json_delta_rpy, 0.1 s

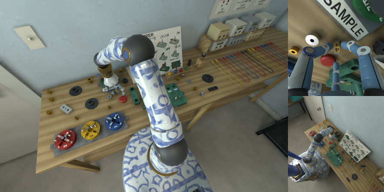R 532 112 27, -9 -10 -99, 23 -97 7, 47, tips 0 -17 148, 19 10 148, -49 28 148. Base. Head -22 55. Camera 7 124 675, 53 -21 -82, -37 -93 0

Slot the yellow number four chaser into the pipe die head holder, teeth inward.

{"arm": {"grip": 0.34, "middle": {"middle_x": -1.3, "middle_y": 0.5, "middle_z": -0.2}}}
